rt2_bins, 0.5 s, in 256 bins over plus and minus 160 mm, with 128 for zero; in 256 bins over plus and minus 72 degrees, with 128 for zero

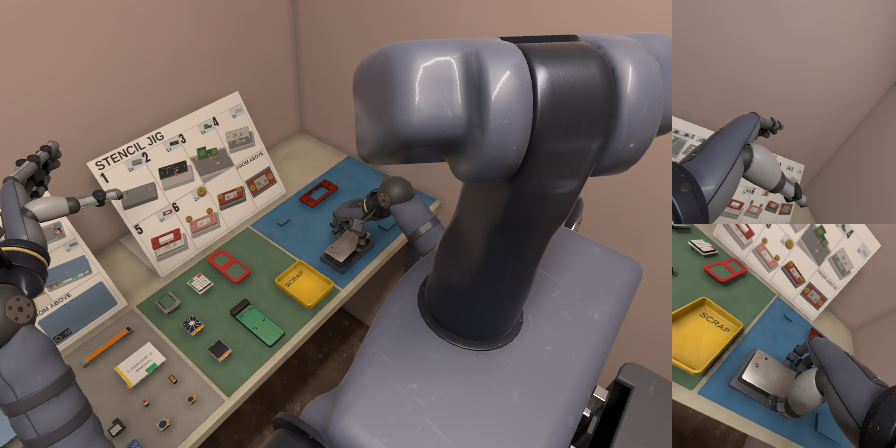R 448 -357 46, 0 1 -100, 100 0 0, 31, tips 15 15 125, 14 79 126, 6 45 63, -10 43 56, -22 41 51. L 587 74 441, 18 -98 -9, -95 -15 -29, 96, tips 15 12 123, 21 -106 124, 4 -106 125, -13 -107 122, -28 -104 102. Base. Camera -1 225 824, 46 -55 -70, -77 -64 0

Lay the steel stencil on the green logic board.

0 128 128 123 129 129 127 211 128 128 128 128 128 128 128 128 128 128 128 128 128 128 128 128 128 128 128 128 128 0 128 128 128 128 128 128 128 128 128 128 128 128 128 128 128 128 128 128
